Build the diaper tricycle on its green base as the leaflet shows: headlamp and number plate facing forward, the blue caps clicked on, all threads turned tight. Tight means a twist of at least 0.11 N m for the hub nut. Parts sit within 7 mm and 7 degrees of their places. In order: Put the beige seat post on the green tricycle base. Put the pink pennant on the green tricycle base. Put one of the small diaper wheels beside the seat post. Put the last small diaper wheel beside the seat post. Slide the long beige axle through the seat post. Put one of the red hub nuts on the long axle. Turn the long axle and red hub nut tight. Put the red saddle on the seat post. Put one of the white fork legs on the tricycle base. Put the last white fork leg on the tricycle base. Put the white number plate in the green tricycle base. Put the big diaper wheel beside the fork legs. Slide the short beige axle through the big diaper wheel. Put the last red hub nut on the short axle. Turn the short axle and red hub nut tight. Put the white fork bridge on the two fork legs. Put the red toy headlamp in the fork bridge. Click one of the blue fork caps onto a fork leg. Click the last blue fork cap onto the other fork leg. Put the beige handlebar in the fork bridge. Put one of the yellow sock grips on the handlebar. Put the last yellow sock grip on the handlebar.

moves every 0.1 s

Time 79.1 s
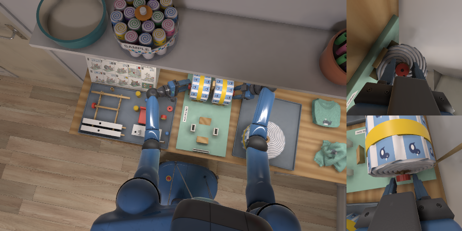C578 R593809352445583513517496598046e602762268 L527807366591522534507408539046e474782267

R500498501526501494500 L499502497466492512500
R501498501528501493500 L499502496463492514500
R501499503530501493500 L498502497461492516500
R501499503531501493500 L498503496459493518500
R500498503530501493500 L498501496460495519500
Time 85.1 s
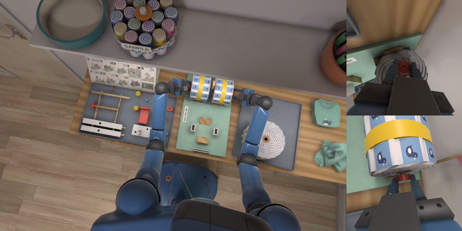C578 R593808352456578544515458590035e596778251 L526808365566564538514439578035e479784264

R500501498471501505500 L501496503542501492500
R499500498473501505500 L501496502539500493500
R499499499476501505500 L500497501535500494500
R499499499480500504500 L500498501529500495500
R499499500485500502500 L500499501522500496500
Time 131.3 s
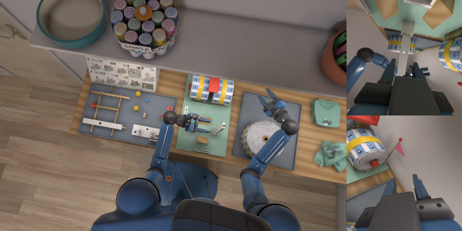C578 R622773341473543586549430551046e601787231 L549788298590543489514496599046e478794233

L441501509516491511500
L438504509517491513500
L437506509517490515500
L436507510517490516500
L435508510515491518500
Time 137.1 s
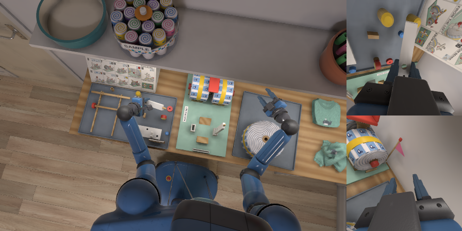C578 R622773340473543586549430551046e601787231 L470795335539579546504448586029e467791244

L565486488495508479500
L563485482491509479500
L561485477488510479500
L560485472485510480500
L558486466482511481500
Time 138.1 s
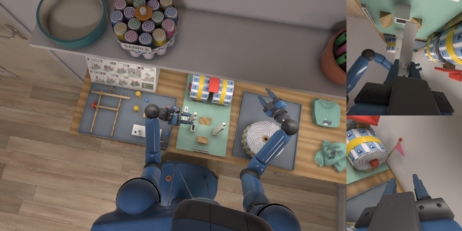C578 R622773340473543586549430551046e601787231 L530782305589545490514495599029e476793240

L516508487494504496500
L508509493
L503506497499500499500
hold
L500500500
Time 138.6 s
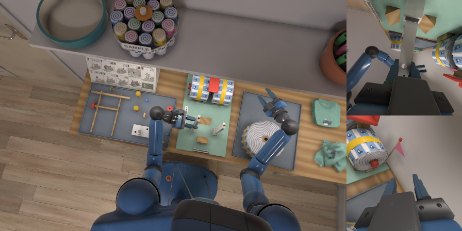C578 R622773340473543586549430551046e601787231 L535786301590541484517500599029e476793237

hold
hold
L499502500
L498504499501501499500
L499506499
L499509500
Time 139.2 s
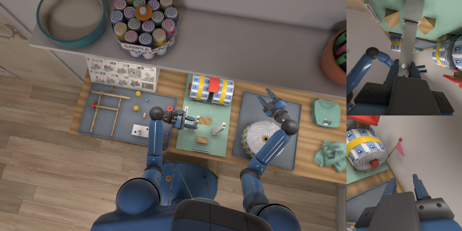C578 R622773340473543586549430551046e601787231 L535788301590540484518499598029e476793236

L500515500
L500521500
L500522500
L500518500
L500512500
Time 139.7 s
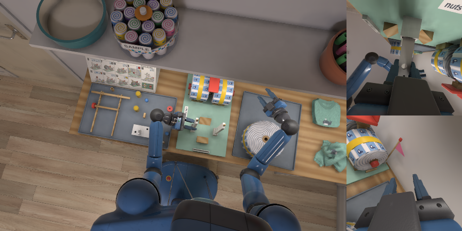C578 R622773340473543586549430551046e601787231 L535798300590540484518500598029e476794233

L500506500
hold
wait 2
L500501501500500500517
hold
hold
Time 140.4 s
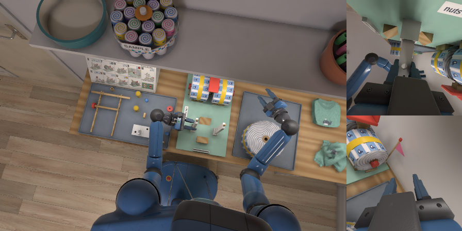C578 R622773340473543586549429551046e601787231 L535799300590540484518500598029e476794233

hold
hold
L500499499
L498498499
L494497500
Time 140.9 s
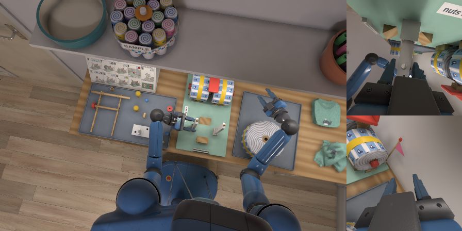C578 R622773340473543586549430551046e601787231 L534799301590540484518500598046e476794233

L489495502
L484492503
L482493508501499501500
L483496515
L484502527501496502474
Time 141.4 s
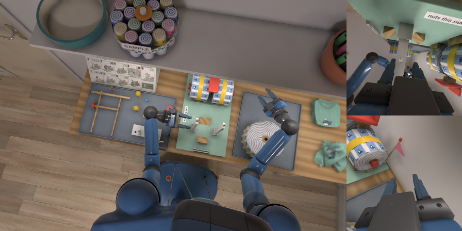C578 R622773340473543586549429551046e601787231 L525796306590541486516499599046e475793236

L482510540501492503500
L475517546501489505500
L466522545501487507500
L457525538501486509500
L449525528501487511500
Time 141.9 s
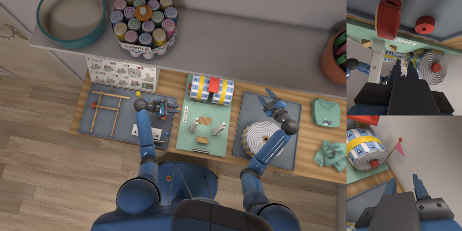C578 R622773341473543586549430551046e601787231 L507807328585552506495498600020e471791247

L443525518500490514500
L440525510500494516500
L443522505501497517500
L449519501501499517500
L458514499501501514500
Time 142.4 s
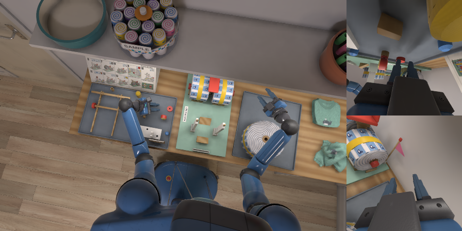C578 R622773340473543586549430551046e601787231 L477818332567573513488494599020e465789250

L470509497500501510500
L482505498500501507500
L493502499
L499501499500500501500
L500500500
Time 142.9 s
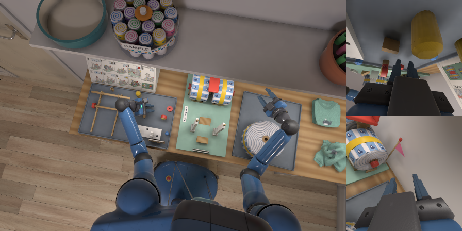C578 R622773340473543586549430551046e601787231 L471821331561578512490493599020e463789251

hold
R500498500 L500498500
R500492500e499493499 L500493499e500493499
R500485499e499485499 L500485499e500484499
R500478499e500479499 L500478500e500479500
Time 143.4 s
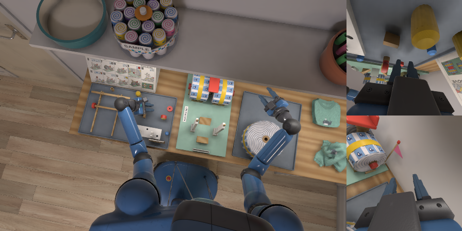C578 R622769340473543586549429551046e601784232 L471816331561578512490493599020e463785251

R500474499e501478501 L500474500e500478501
R500474500e501478501 L500474500e500479501
R500477500e500479500 L500477500e500479500
R500479500e500479500 L500478500e500479500
R500479500e500479500 L500479500e500479500
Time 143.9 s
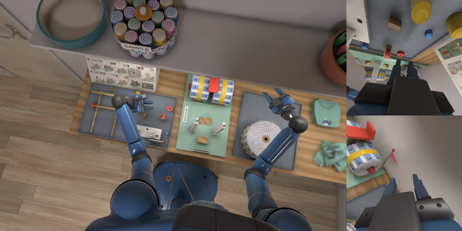C578 R622755340473543586549429551046e601772232 L471802332561578512490493599020e463774251

R500480500e499480499 L500480500e500480500
R500480500e499480499 L500480499e500480500
R500482499e499480498 L500481499e500480499
R500486499e498481497 L500486500e501480499
hold
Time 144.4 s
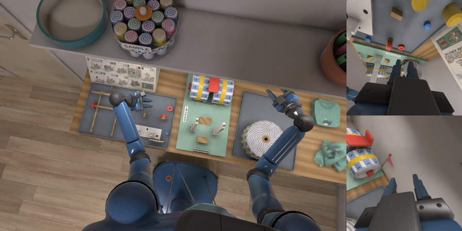C578 R623746340473543586549429551046e601761232 L471793332561578512490493599020e463762251

hold
hold
R500498501
hold
hold
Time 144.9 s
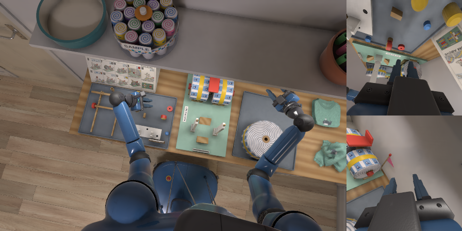C578 R622746341473543586549430551046e601760231 L471794332561578512490493599020e463762251

B498498500
B496492500
B492485500
B489479500
B486473500
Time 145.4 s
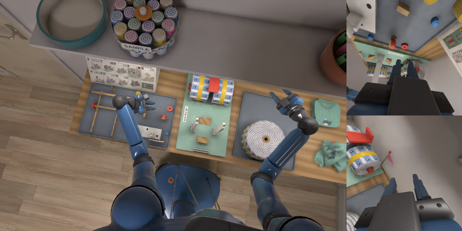C578 R628746336473543586549429551046e606760227 L477794327561578512490493599020e468762247

B483468500
B481464500
B479460500
B478457500
B476456500
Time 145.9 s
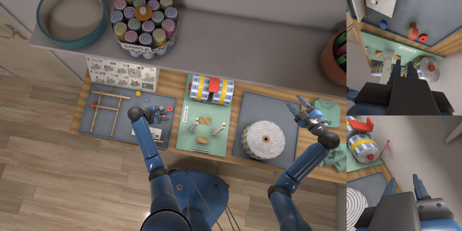C578 R648746321473543586549429551046e624760213 L496794312561578512490493599020e486762233

B476455500
B475453500
B476453500
B476455500
B478458500
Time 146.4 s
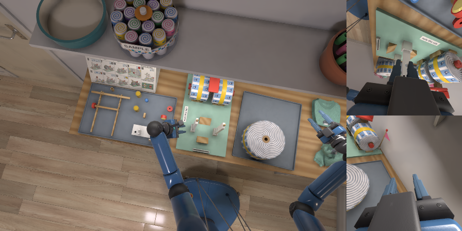C578 R671746302473543586549430551046e646760195 L519793294561579512490493599020e509762215

B479461500
B481465500
B484469500
B487474500
B489479500
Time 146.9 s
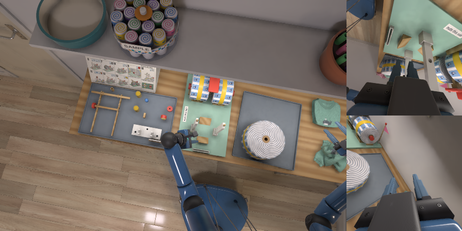C578 R685746291473543586549429551046e663760183 L533793282561579512490493599020e525762202

B492485500
B496492500
hold
hold
hold
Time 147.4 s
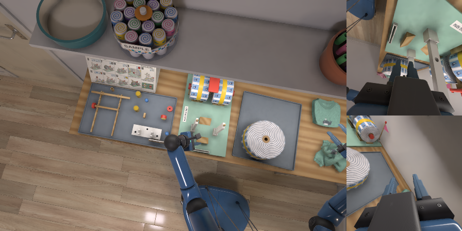C578 R688746288473543586549430551046e666760180 L537793280561579512490493599020e529762199

hold
hold
hold
L498496499500500501500
L491494501500500502500
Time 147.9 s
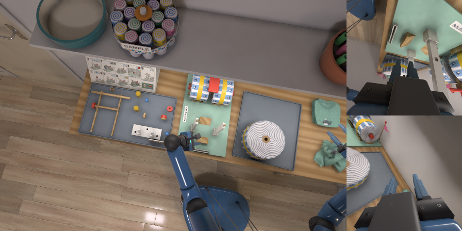C578 R689746288473543586549430551046e666760180 L536793279560579512490493599020e529762199

L479497506501500506500
L467502509502501510500
L454509509502503515500
L444514509502504520500
L439517506501505522500
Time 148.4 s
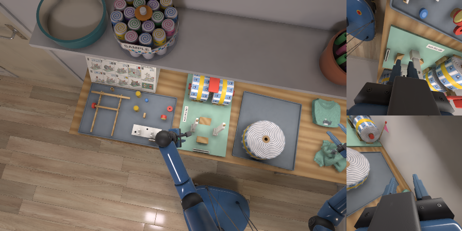C578 R688746289473543586549430551046e666760180 L513797284538592512497488599020e524759205

L438518503499507522500
L438519499497509521500
L441520496496509520500
L450519495496508517500
L463517495496507513500
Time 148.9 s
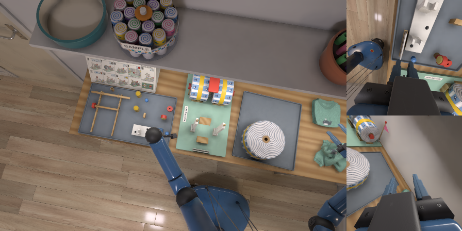C578 R688746289473543586549429551046e666760180 L483807283506600503515496599020e518754211

L478515496497504509500
L489511498499502505500
L496506499
L499502499
hold
hold
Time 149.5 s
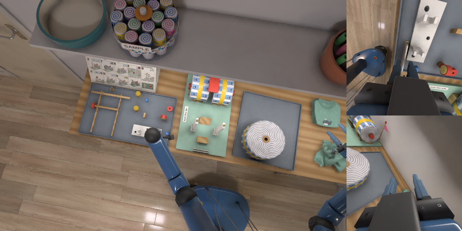C578 R688746289473543586549430551046e666760180 L478811282500600501518499598020e517754211

hold
hold
hold
L500500501
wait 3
L500508500
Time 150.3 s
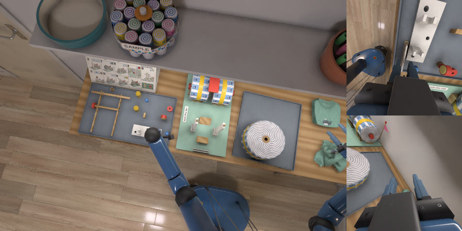C578 R688746289473543586549430551046e666760180 L478811282500600501518499598020e517753212

L499517500
L499522500499500500500
L499522500
L500516500
L500508500501500500480
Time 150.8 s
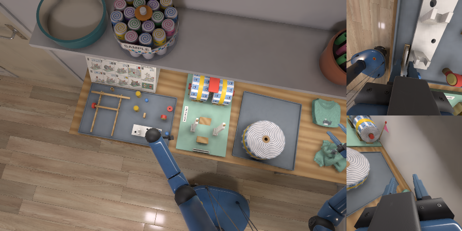C578 R688746289473543586549430551046e666760180 L478822282500600500518500598020e516752213

hold
L500500499500500500500
hold
hold
hold
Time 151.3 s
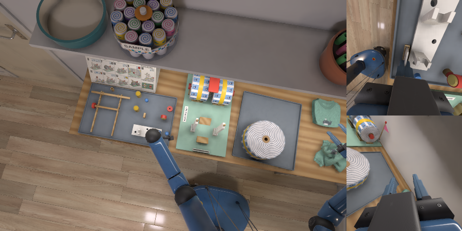C578 R688746289473543586549429551046e666760180 L478822282500600500518500598003e516753213

hold
L500496500
L500492500
L501488500
L503485499
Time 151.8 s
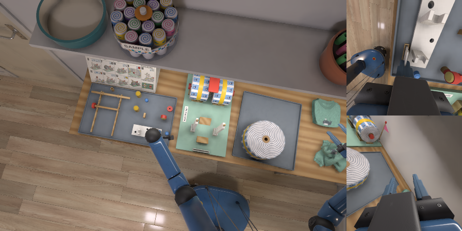C578 R688746289473543586549430551046e666760180 L478818282500600500518500598003e516753212

L511485493500500501500
L522486487500499501500
L536487485500498502500
L548488486500497503500
L555490489500498503500
